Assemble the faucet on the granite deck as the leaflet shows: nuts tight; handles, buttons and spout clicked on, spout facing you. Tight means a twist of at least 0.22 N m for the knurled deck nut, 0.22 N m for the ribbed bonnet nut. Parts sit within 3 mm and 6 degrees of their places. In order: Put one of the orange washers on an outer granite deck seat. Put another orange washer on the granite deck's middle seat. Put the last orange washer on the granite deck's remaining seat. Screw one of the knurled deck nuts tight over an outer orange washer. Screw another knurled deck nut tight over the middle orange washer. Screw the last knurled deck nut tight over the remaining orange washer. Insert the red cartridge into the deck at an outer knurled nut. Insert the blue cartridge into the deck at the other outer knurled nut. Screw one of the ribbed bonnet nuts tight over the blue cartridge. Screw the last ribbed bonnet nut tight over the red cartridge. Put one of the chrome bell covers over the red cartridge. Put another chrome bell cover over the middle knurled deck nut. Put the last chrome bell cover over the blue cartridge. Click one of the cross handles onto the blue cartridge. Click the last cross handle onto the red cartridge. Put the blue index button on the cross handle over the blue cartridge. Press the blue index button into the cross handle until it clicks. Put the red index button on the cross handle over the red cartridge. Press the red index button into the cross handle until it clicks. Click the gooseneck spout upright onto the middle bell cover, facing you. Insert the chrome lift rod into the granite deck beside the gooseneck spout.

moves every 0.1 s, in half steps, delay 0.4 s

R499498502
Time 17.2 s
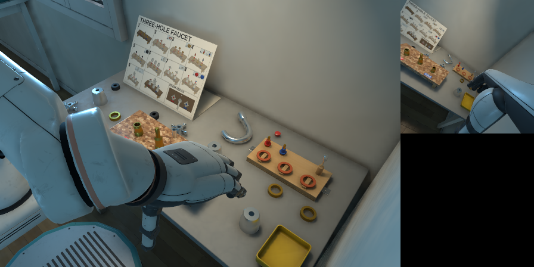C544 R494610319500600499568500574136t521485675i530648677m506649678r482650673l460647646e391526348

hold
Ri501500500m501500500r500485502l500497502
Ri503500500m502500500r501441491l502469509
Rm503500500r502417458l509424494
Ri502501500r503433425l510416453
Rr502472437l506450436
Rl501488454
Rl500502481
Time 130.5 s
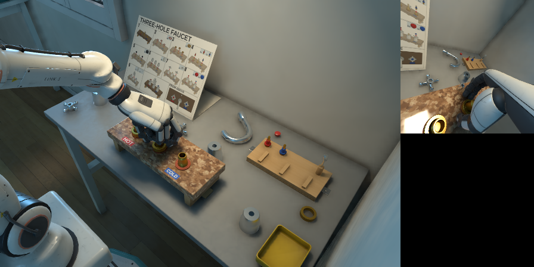C544 R465662413500600500600500497050t524532676i533602678m509605679r486557594l470556585e397552323

R516500477i499494499
R551500505i500494499m500501500
R549500528i500499500
R515500538i500501500
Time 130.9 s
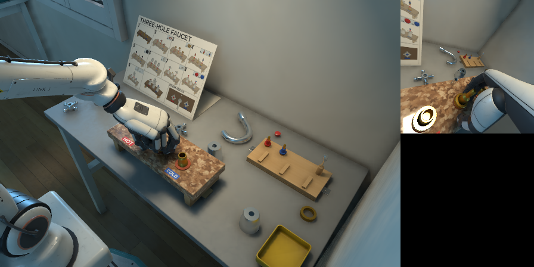C544 R464662404500600500600500497051t522531676i534607679m509602678r486557594l470556585e393553315

R498498546i500502500
R504498551
R491498536t506507500
R465500516t505509500
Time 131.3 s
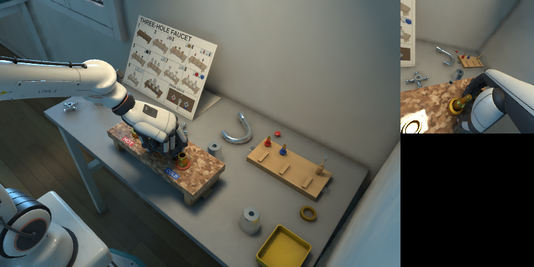C544 R471662404499600500600501497050t520530676i534600678m509602678r486557594l470556585e394552318

R460498491t503506500
R478498472t500501500
R493500459t498499500
R497500456t498498500m499495499
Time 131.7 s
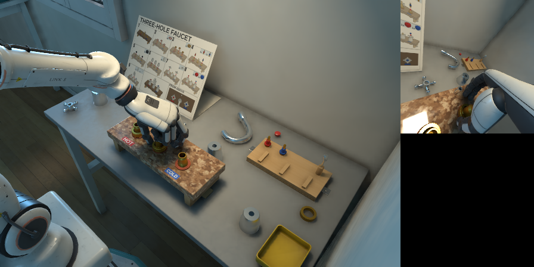C544 R470662413499600499600501497053t521527677i534602678m509602678r486557594l470556585e398551325

R494500457m499496499
R492502456i499494500m500499500
R516500477i499493499
R551500505m500501500
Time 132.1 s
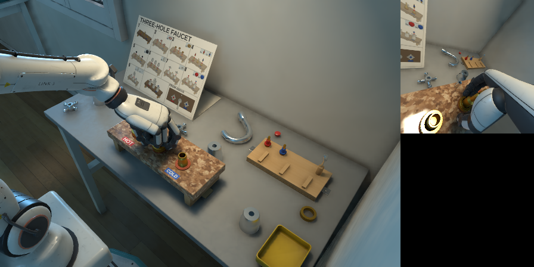C544 R465662409500600500600500497051t522532677i534605678m509605678r486557594l470556585e395552319

R547500527i500499500m500501500
R516500539i500502500
R498498546
R505498549t507502500i500501500
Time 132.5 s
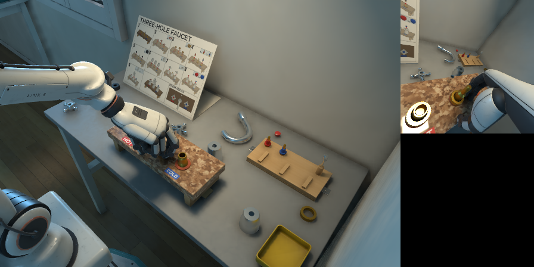C544 R465662401500600501600500497049t521531677i534602678m509602678r486557594l470556585e392553313

R490498538t509506500
R464498518t509510499
R460498491
R480498472t499500500
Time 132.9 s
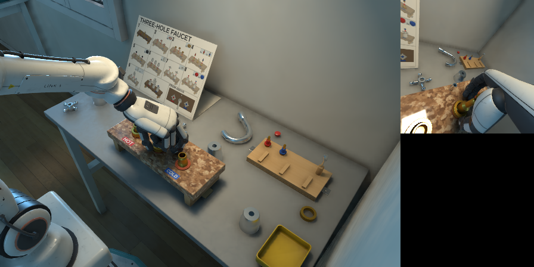C544 R470662408499600500600501497055t515526677i533602678m509603678r486557594l470556585e396552322

R493500459
R497500456t498498500m500494499
R495500455
R492502456i499495500m500499500
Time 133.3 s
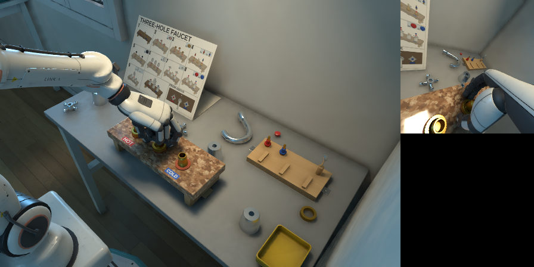C544 R465662413501600500600499497050t524532676i533602678m509606678r486557594l470556585e397551323

R516500477i499494499m500501500
R551500505i499494499
R549500528i500499500
R515500538i500501500
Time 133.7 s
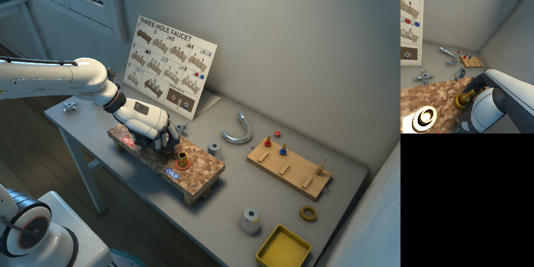C544 R464662404500600500600500497052t522530676i534607678m509602678r486557594l470556585e393553315

R498498546
R505498549t506503501i500501500
R505498536t507507500
R494498517t507511500
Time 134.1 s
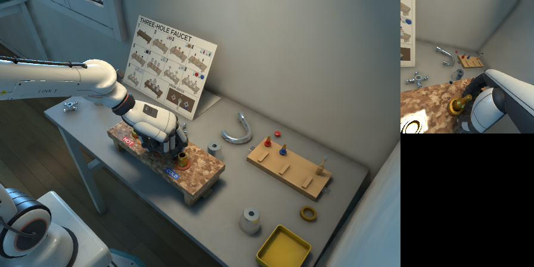C544 R471662404499600500600501497051t520529676i533600678m509603678r486557594l470556585e394552318

R485498490t504510499
R482500469
R485498471t499504500
hold
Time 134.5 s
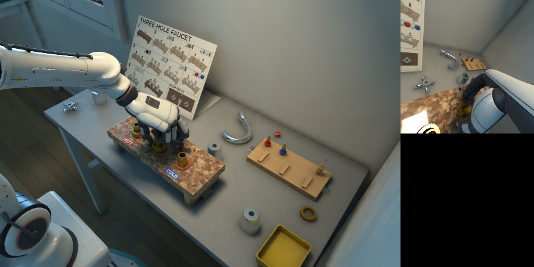C544 R471662413499600499600501497056t521525677i533602678m509603678r486557594l470556585e398551325

Rt497501500
Rt497502500m500499500
Rt498500500i500496500m500495500
Rt499499500
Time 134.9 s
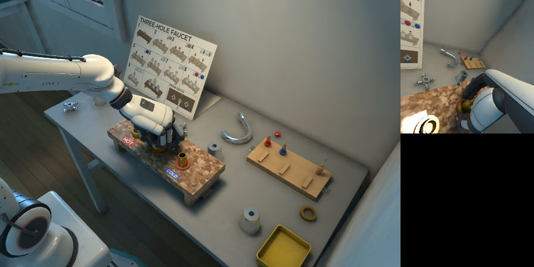C544 R467662409500600500600500497047t525533677i533602678m509603678r486557594l470556585e396552320

Ri500496500m500495500
Rt499500500i500496500m500495500
Ri500496500m500495500
Ri500496500m500495500
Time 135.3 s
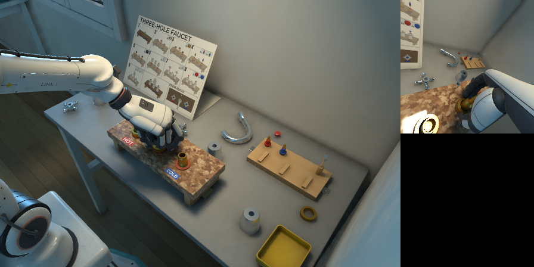C544 R467662409500600500600500497046t522534677i533601678m509601678r486557594l470556585e396552320

Rt500503500i501500500m500499500
Rt501515497i499495499m500494498r500500497l500500498
Rt502527493i498489497m499489495r500500496l500500496
Rt503533490i498485496m499485494r500500496l501500496
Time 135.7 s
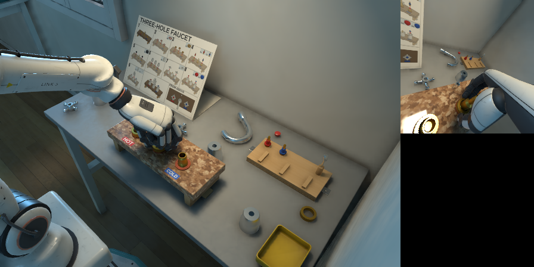C544 R467662409500600500600500497040t521533677i533595678m509594678r486557594l470556585e396552320

Rt503531491m499485494r500500496l501501496
Rt503532491i498484496m500484494r500500496l501501496
Rr500500496
Rr499501496l500501497
Rt503532490i498484495m499484494r499501496l500501497
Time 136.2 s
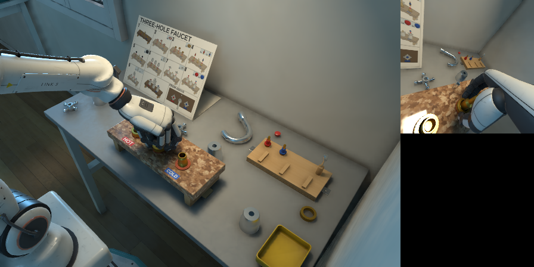C544 R467662409500600500600500497035t521537676i533594678m509593678r486557590l470556581e396552320

R500500500500510500500
R500500500500522500500r500501497l500501497
R500500500500528500500
R501498498500528500500t506532491r500502498l500501498
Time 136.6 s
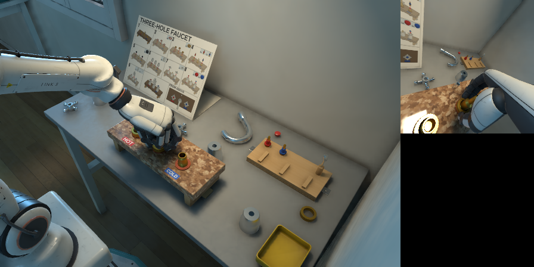C544 R467662409500600500600500497035t521536677i533594678m509593678r486557585l470557577e396552320

R501500498500530500500
R501500498500530500500t508532491r499502499
R501498498498530499500
R501500498497530501500t510532491r499502499
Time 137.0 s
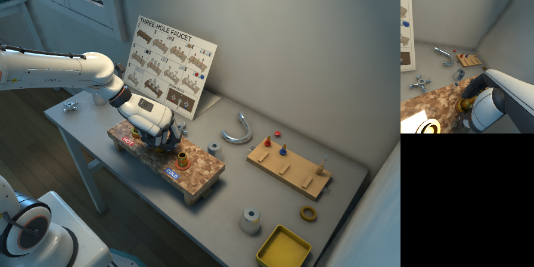C544 R467662409500600500599500484035t518537676i534593678m509593678r486558581l469559573e397551324

R501500498499524502500
R500498496500516500500t513532491r500501499
R501498498500500500500
hold
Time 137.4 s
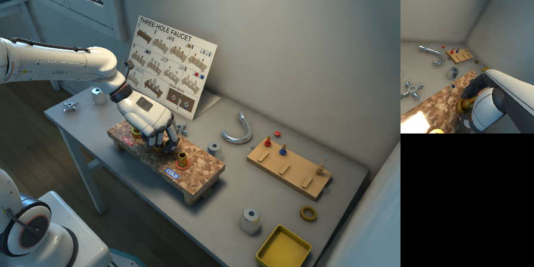C544 R467662409500600500593500464034t516537676i535593678m509593678r486560580l469559572e400551330

Rt514532490
hold
Rt515533490
Rt514531491
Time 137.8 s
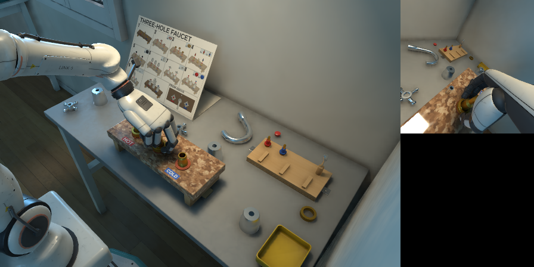C544 R467662409500600500589500455034t516537676i535592677m509593678r486561580l469559572e401551333

Rt507515497i498493498m500492497
Rt499500500i500501500m500500501
R501496498t500499500m500501500
Rt501499500i500502500m500502500
Rt501499500i500502500m500502499
Rt501498500i500503500m500503500
Rt503495500i500505500m500506500r500500504l500499502
Rt504497500i499505500r500499506l501497508
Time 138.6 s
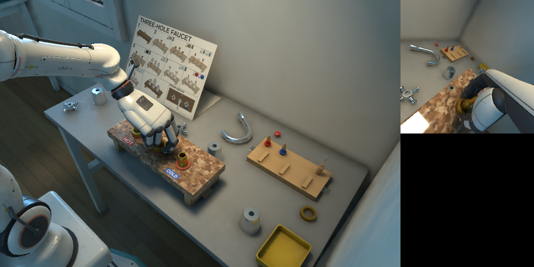C544 R467662409500600500590500456038t515534677i535594678m509594679r486561580l469559572e401551333

Rt503499500r500495507l501498505
R498488499t502501500r500497507l502497505
R498466499m500501500r500501505l501498504
R501438498500502500500t501498500i500503500m500503500r500501505
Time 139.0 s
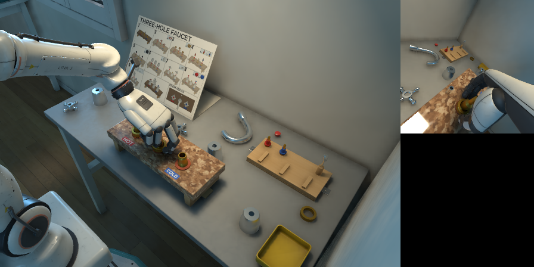C544 R467662409500600500590500455047t518531677i535599678m509599678r486561582l469558574e401551333

R501416498500508500500t501498500l500500502
R504410497500510500500l500501502
R509418495499510502500r500499501
R529440487499510502500r500499501l501501502
